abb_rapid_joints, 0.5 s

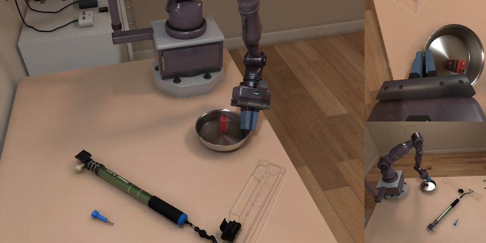R joints -12 58 22 131 -127 64 -34, 330 100 38, 65 -28 -71, -7 -95 31, 7. Camera 1048 -197 730, -74 12 -66, 20 98 -4
MoveAbsJ [-11.9,58.2,22.4,131.0,-126.6,64.1,-33.9], vmax, fine, tool0;
g_MoveTo 7.1;

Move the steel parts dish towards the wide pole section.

MoveAbsJ [-6.2,49.4,21.1,136.4,-129.6,59.3,-35.9], vmax, fine, tool0;
g_MoveTo 1.3;
